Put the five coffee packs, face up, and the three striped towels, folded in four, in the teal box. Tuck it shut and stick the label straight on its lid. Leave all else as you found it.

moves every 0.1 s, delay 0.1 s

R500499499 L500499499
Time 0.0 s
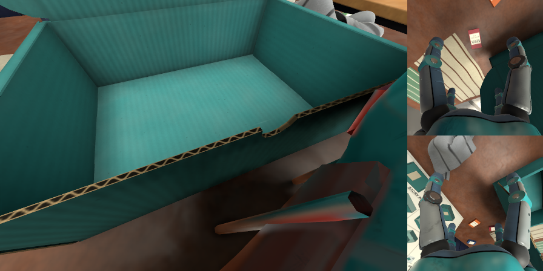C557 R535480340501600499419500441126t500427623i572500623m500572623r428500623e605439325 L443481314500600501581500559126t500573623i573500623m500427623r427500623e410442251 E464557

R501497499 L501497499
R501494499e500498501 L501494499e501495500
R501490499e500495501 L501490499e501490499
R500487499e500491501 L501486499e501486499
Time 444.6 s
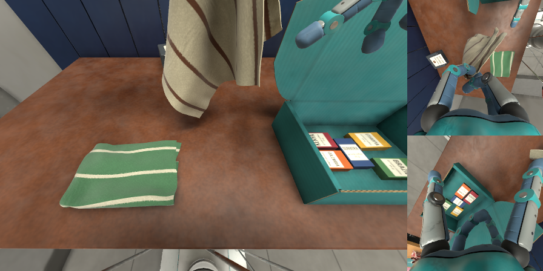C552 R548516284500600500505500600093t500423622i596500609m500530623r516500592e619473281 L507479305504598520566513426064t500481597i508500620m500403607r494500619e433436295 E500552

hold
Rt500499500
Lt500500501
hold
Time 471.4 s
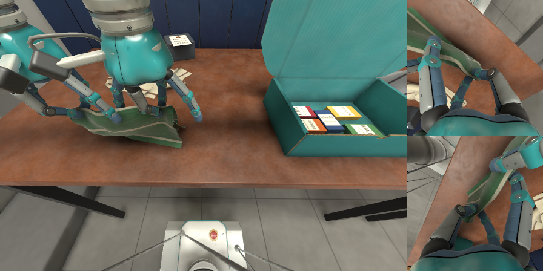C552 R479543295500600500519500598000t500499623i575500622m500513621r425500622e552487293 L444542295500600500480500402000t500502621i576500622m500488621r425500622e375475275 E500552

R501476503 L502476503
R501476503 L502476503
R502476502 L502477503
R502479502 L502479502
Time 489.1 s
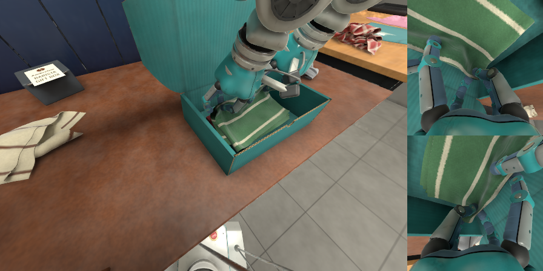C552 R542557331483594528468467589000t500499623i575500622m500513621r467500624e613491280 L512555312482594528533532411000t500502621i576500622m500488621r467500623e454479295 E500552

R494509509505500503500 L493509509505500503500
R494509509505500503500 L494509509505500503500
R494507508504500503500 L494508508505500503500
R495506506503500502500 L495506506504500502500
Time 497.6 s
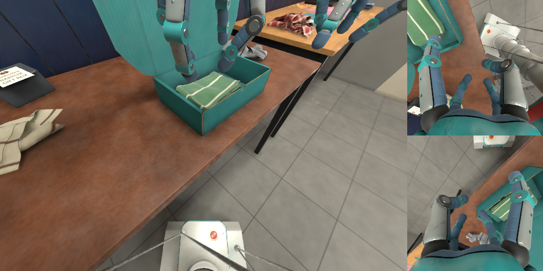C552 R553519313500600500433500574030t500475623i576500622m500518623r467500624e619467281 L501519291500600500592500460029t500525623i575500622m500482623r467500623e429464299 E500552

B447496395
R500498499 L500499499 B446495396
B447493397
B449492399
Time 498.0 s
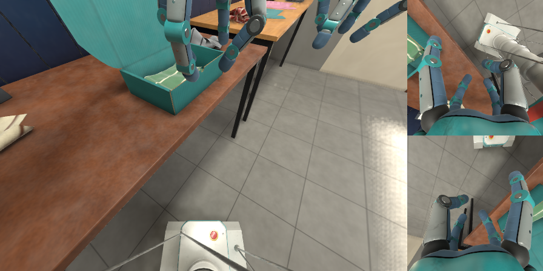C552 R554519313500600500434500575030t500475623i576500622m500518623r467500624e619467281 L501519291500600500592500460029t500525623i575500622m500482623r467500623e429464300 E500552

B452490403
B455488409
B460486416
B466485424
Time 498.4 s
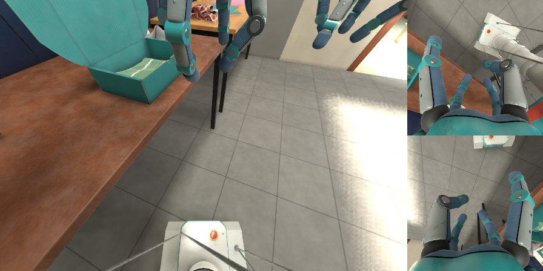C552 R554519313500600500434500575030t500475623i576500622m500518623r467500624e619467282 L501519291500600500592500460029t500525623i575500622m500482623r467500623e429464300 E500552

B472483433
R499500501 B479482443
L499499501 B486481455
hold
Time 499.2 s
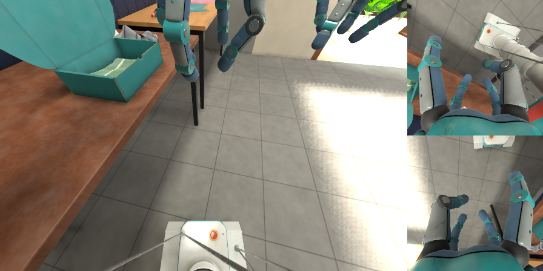C552 R553519313500600500433500574030t500475623i576500622m500518623r467500624e619467281 L501519291500600500592500460029t500525623i575500622m500482623r467500623e429464299 E500552

L500499499 B495480536
B495481542
B496483547
R499499500 B496484552
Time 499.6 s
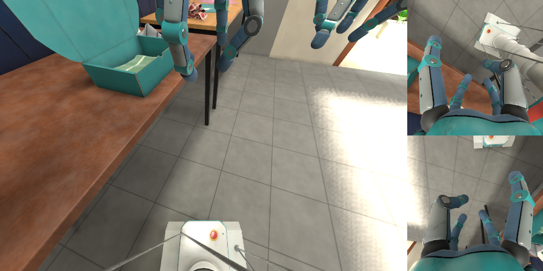C552 R553519313500600500433500574030t500475623i576500622m500518623r467500624e618467282 L501519291500600500592500460029t500525623i575500622m500482623r467500623e429464299 E500552

B495486559
L499499500500499500500 B496488562
B496491564
R500499500 B496493572
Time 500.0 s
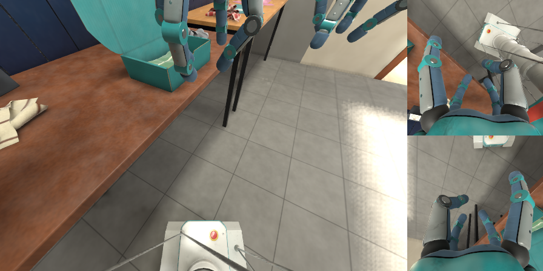C552 R553519314500600500433500574030t500475623i576500622m500518623r467500624e618467282 L501519291500600500592500461029t500525623i575500622m500482623r467500623e428464299 E500552

B498496574
R499499500 L499499499 B498499577
B498501582
B500504581
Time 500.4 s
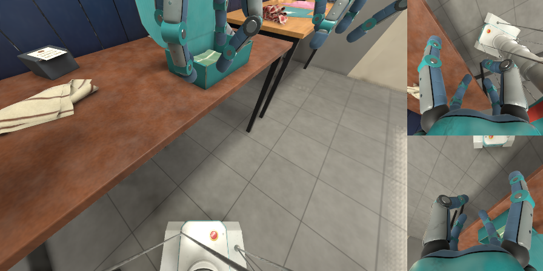C552 R553519314500600500433500574030t500475623i576500622m500518623r467500624e618467282 L500519291500600500592500461029t500525623i575500622m500482623r467500623e428464299 E500552

B501507579
L500499501 B501509580
B501512581
B501514577
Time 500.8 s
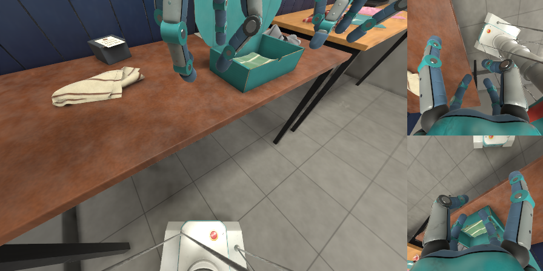C552 R553519314500600500433500574030t500475623i576500622m500518623r467500624e618467282 L500519291500600500592500461029t500525623i575500622m500482623r467500623e428464300 E500552

B501517572
B500520566
B499523560
B499525559
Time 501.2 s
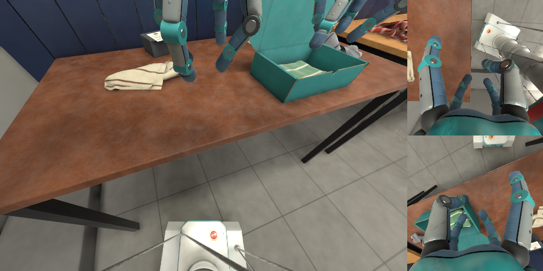C552 R553519314500600500433500574030t500475623i576500622m500518623r467500624e618467282 L500519291500600500592500461029t500525623i575500622m500482623r467500623e428464300 E500552

B498528556
B498530549
B498532547
R499499499 B497535537
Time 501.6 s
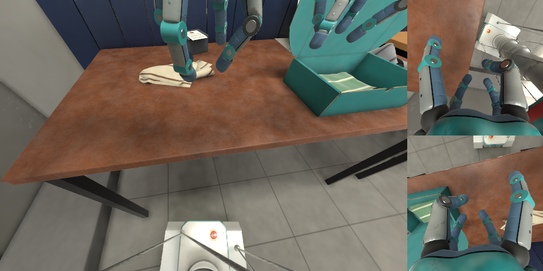C552 R553519314500600500433500574030t500475623i576500622m500518623r467500624e618467282 L500519291500600500592500461029t500525623i575500622m500482623r467500623e428464300 E500552

B497537528
B496538529
B496540517
R501498499 B496541515
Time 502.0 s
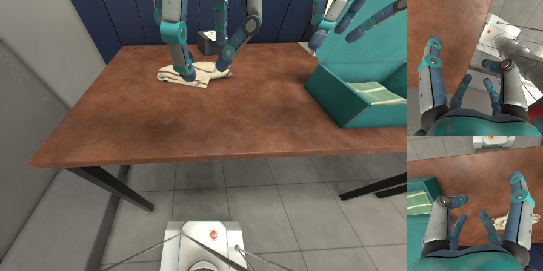C552 R553519313501600500433500574030t500475623i576500622m500518623r467500624e618467282 L500519291500600500592500461029t500525623i575500622m500482623r467500623e428464299 E500552

R501498498 B496541513
B499542508
B510542507
B525542491
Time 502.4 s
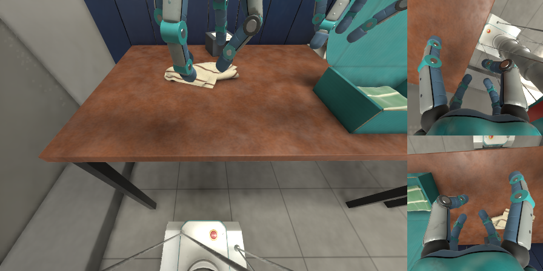C552 R553519314500600501433500574030t500475623i576500622m500518623r467500624e618467284 L500519291500600501592500461029t500525623i575500622m500482623r467500623e428464301 E500552

R501502505 B538541481
R503501503 B548539480
L501499499500501500500 B554539480
L499498498 B555538479
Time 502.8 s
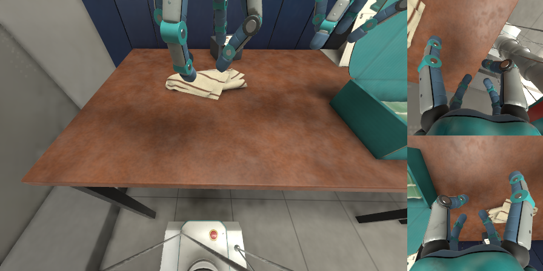C552 R553519313500600500433500574030t500475623i576500622m500518623r467500624e618467282 L500519291500600500592500461029t500525623i575500622m500482623r467500623e428464299 E500552

B551537479
B543536478
B532536478
L500498496 B517536477
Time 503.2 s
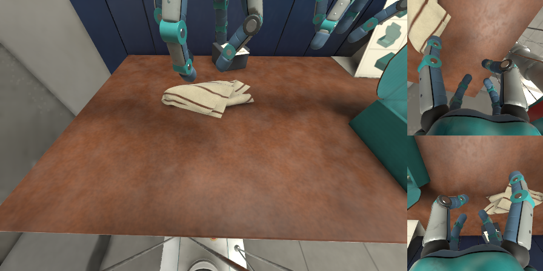C553 R553519313500600500433500574030t500475623i576500622m500518623r467500624e618467281 L500519291500600500592500460029t500525623i575500622m500482623r467500623e428464299 E500552

hold
hold
hold
hold
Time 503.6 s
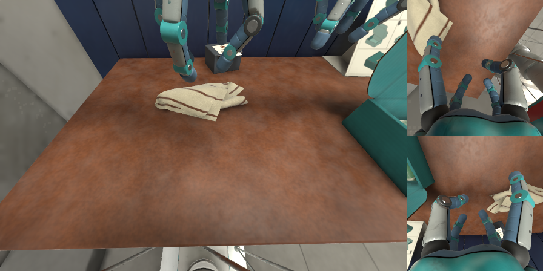C552 R553519313500600500433500574030t500475623i576500622m500518623r467500624e618467282 L501519291500600500592500460029t500525623i575500622m500482623r467500623e428464300 E500552

hold
hold
hold
hold
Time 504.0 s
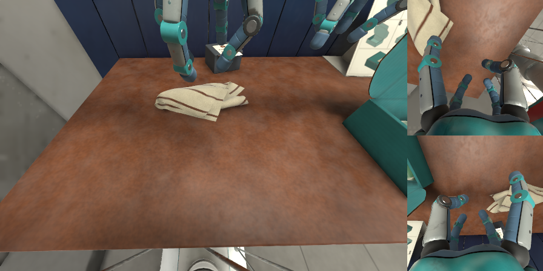C552 R553519313500600500433500574030t500475623i576500622m500518623r467500624e618467282 L501519291500600500592500460029t500525623i575500622m500482623r467500623e428464300 E500552

hold
R498500502500499500500t500502500i511500494m500501500r490500502 L500500502500497500500t500499500i511500494m500498500r490500502 B500500500
R496500506500498500500t500502499i521500487m500499499r440500487 L501501504500494500500t500496500i521500486r440500488
R493501510500496500500t500506498i516500490m500492497r441500486 L500502507500491500500r438500484
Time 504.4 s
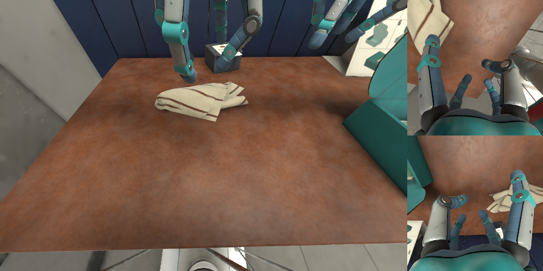C552 R552519315500600500432500573029t500477623i585500617m500519623r450500626e617467283 L501520292500600500594500465029t500524623i585500617m500481623r450500626e428464299 E500552

R492502513500496500500t500501500i511500492m500499500r454500482 L501503508500488500500t500498500r454500482
R490504514500495500500t500505498i503500498m500494497r483500490 L501504510500485500500t500498499i503500497m500506498r483500489
R489505516501494500500t500501501i503500497m500505501r494500496 L501505512501484500500t500498500i502500499m500499500r495500495
R488505517501494500500r498500498 L501505512501483500500t500497499i500500501m500505498r499500499
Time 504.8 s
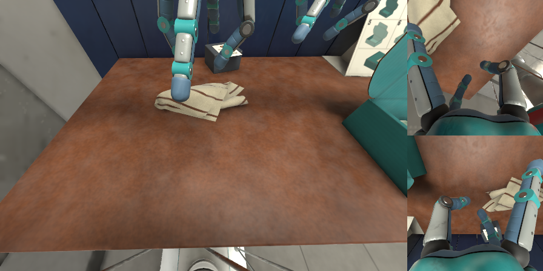C552 R548522321500600500426500568020t500481622i595500610m500514621r405500609e611469286 L501522297500600500599500485024t500520622i595500609m500483622r404500609e428466299 E500552

R489505517500494500500 L502506511500483500500t500499501i501500499m500497501r499500499
R490505516500494500500m500503501r499500499 L502506511500483500500t500500501m500498501r498500498
R490506516501494500500r498500498 L502506511500483500500t500501501i501500499r497500497
R490506516501494500500r498500498 L502506511500483500500i503500497
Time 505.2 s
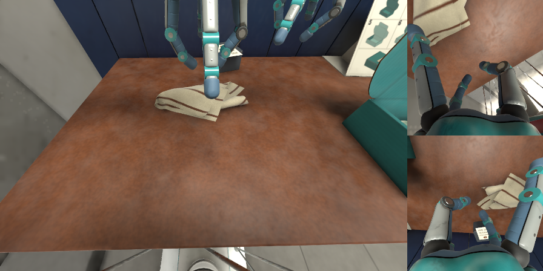C552 R543525329500600500421500561026t500480623i596500608m500519623r406500611e604471290 L502525303500600500599500512025t500519623i594500611m500481623r406500610e429468299 E500552

R491506516500494500500r497500497 L502507511501483500500
R492507515500494500500r498500498 L502507511501483500500r498500498
R492507515501494500500 L502507510500484500500
R492507515501494500500 L503507510500484500500
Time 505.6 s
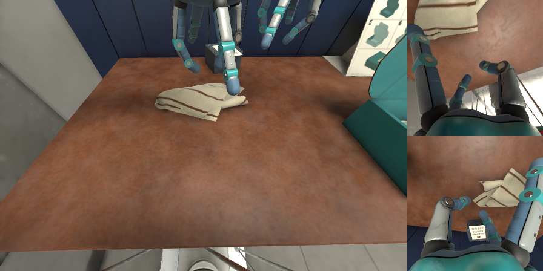C552 R539529336500600500415500553026t500480623i596500608m500520623r407500612e597473293 L503529308500600500593500537026t500520623i594500610m500481623r406500611e431470299 E500552

R492507515500494500500r498500498 L503508510500483500500
R492508515500494500500 L502508510501483500500
R492509515501494500500r498500498 L502508510501483500500
R492509515501494500500r496500496 L503508509500483500500r498500498
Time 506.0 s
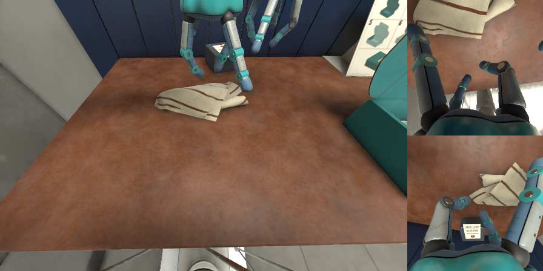C552 R536533343500600500411500545026t500480623i596500608m500520623r408500612e590475295 L504533313500600500580500560026t500520623i594500610m500481623r406500611e433472299 E500552

R493509514501494500500 L503509509500484500500
R494509514500494500500 L503509509500484500500
R494510513500494500500 L503509508500483500500
R494510512501494500500 L503509507501483501500r498500498
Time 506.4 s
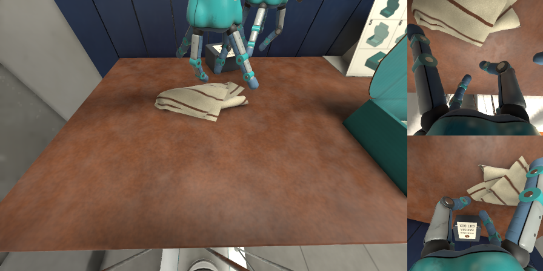C552 R533538350500600499407500536026t500480623i596500608m500520623r408500612e582477297 L505538317500600499562500578026t500520623i594500610m500481623r407500612e436475298 E500552

R495510511501495500500 L502509507501483501500
R496508510500495500500 L503508506500485500500
R496507508500496500500 L503506504500488499500r498500498
R497505506501497500500 L502504503501491500500
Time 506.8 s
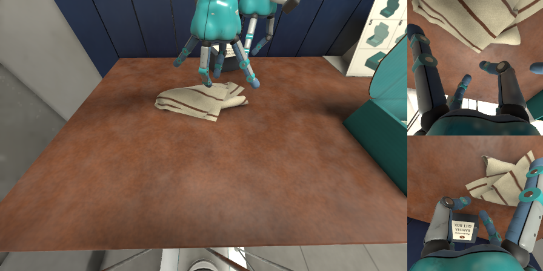C552 R531543354500600499404500529026t500480623i596500608m500520623r408500612e574479297 L507542320500600500543500590026t500520623i594500610m500481623r408500612e438478298 E500552

R499503503501498500500 L501503502501494500500r498500498
R500501501 L501501500500497500500
hold
hold
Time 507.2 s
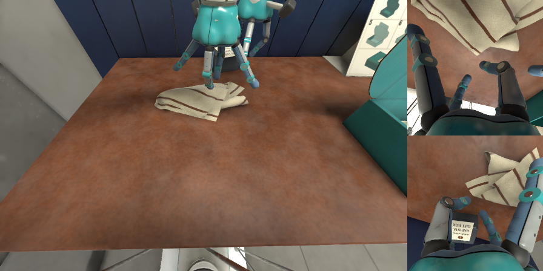C552 R531544356500600500404500527026t500480623i596500608m500520623r408500612e573479297 L507543321500600500537500593026t500520623i594500610m500481623r410500614e439478298 E500552

hold
R500500499 L499500499
R499507499e499517499 L499507500e500508501
R499516499e498533498 L500516499e500515501
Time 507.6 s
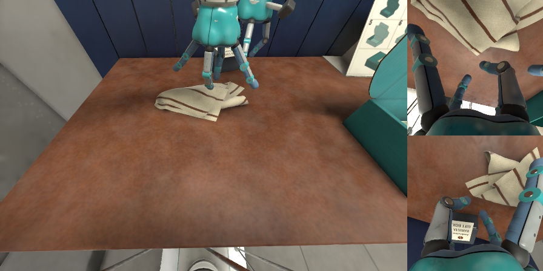C552 R530544356500600500404500527026t500480623i596500608m500520623r408500612e572481297 L507543321500600500537500593026t500520623i594500610m500481623r410500614e439478298 E500552

R500523499e497539497 L500522499e501519501
R500523500e496536497 L500524500e501519501
R500521499e497533498 L500522499e501519501
R500518500e498530498 L500518499e500518502
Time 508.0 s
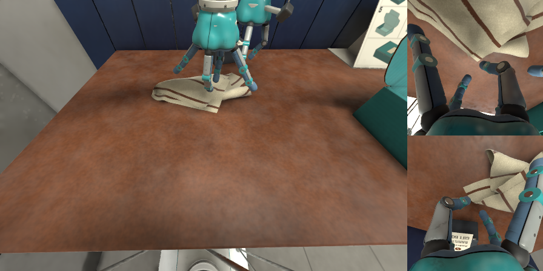C552 R530546355500600500404500528026t500480623i596500608m500520623r408500612e571487296 L507545321500600500537500593026t500520623i594500610m500481623r410500614e439478298 E500552

R500513500e499528499 L500512499e499515502
Re499519499 L500505499
hold
hold
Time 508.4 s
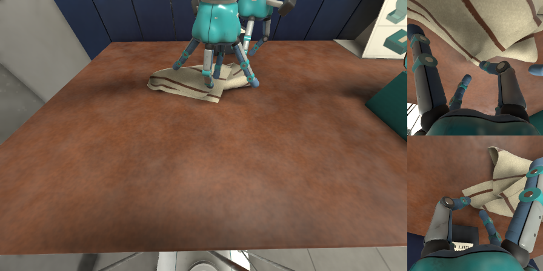C552 R530543356500600500404500528026t500480623i596500608m500520623r408500612e571489295 L507542321500600500537500593026t500520623i594500610m500481623r410500614e439475299 E500552

hold
hold
L502508501500502500500
L505517503500503500500
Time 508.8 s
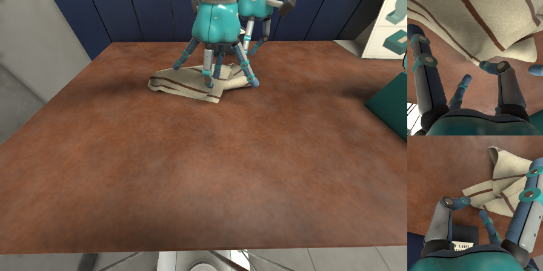C552 R530543356500600500404500528026t500480623i596500608m500520623r408500612e570489295 L507544321500600500539500592026t500520623i594500610m500481623r410500614e439476299 E500552

L506520504500504500500
L505518504500504500500
L503510502
L501502500
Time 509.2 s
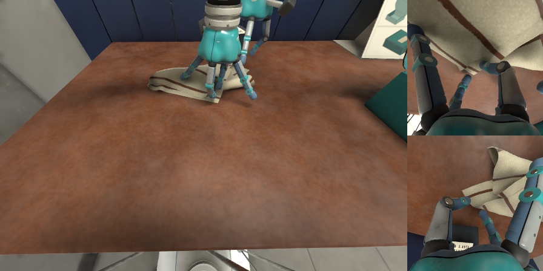C552 R530543356500600500404500528026t500480623i596500608m500520623r408500612e570489295 L509551323500600500543501590026t500520623i594500610m500481623r410500614e443481297 E500552

hold
hold
L500500499
L500501499
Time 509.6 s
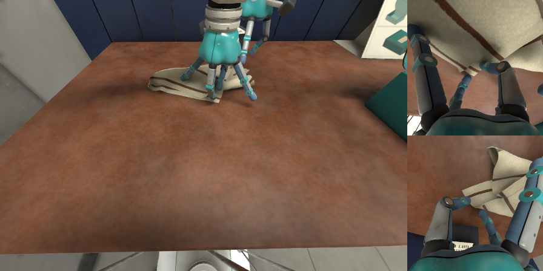C552 R530543356500600500404500528026t500480623i596500608m500520623r408500612e570489295 L509552323500600500543500590026t500520623i594500610m500481623r410500614e443481297 E500552

L500501499
L500501499
L500502499
L500502499
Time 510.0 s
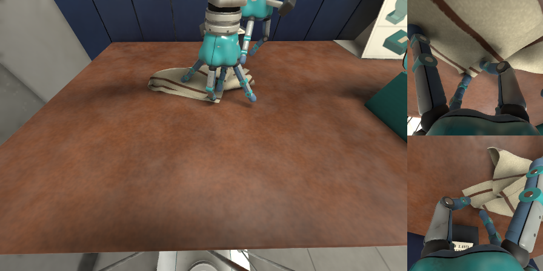C552 R530543356500600500404500528026t500480623i596500608m500520623r408500612e570489295 L509553323500600500543500590026t500520623i594500610m500481623r410500614e444482297 E500552

L500502499
L500501499
L500501499
L500502499
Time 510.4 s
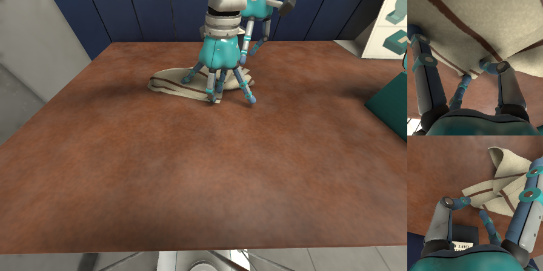C552 R530543356500600500404500528026t500480623i596500608m500520623r408500612e570489295 L509554323500600500543500590025t500519623i594500610m500481623r410500614e444482297 E500552

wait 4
Lt500496500i502500498m500505500r494500495
hold
Lt500496500m500505500
L499501499t500496501m500505500
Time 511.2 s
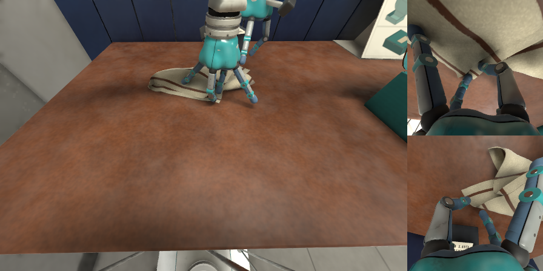C552 R530543356500600500404500528026t500480623i596500608m500520623r408500612e570489295 L509554323500600500543500590018t500515623i594500611m500484623r405500610e444482297 E500552

Lm500505500
Lt500495500m500506500
Lt500500499m500507499
L499501498m500507499
